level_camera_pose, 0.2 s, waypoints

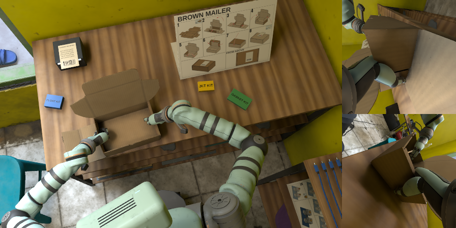R -50 1277 397, -10 94 32, -97 -2 -23, 3, tips 9 37 104, 17 52 104, 4 54 103. L -275 1280 345, -24 74 63, -92 2 -38, 0, tips 10 -28 104, 17 -36 103, 5 -38 104. Base. Camera 1296, 1 95 31, 100 -2 0
R488819349490594532403498477003t500500500i500500500m500500500 L431820336476574563408502462000t500500500i500500500m500500500 B500500500

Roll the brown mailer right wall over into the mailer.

R487820350488597522403494476000t507529483i500486495m500494498 L431822337476572565407503463000t506469485i498517490m499508495
